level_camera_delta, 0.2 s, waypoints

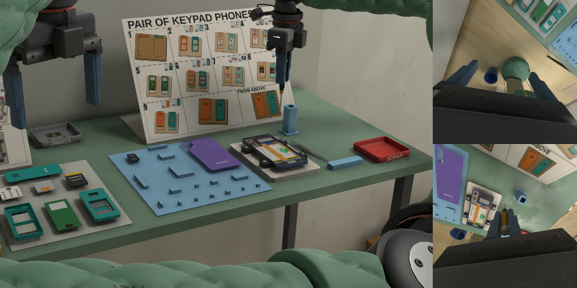R 164 449 1391, 0 100 0, 45 0 89, 15. L -204 302 785, 0 100 0, 64 0 77, 110. Camera 604, 1 41 91, 100 -3 0

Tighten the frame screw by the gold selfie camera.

R479520468501480499486 L499501500500500500500
